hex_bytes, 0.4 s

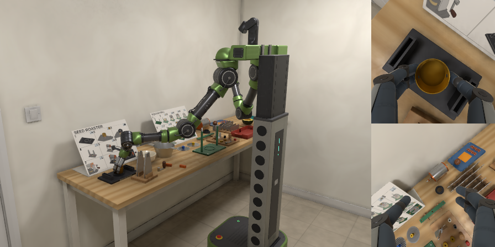R 241 385 2580, -30 79 53, 94 17 28, 89, tips 0 -54 146, 12 52 147, -12 52 147. L -409 709 1711, -38 93 3, 13 2 99, 53, tips 0 35 145, 12 -35 147, -12 -35 146. Base. Camera 1560, 0 24 97, 100 0 0

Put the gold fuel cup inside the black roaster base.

8008008008008008004A48008008008008008008008008007D880B862800800800B1B8008118018008008008007F1800800800800
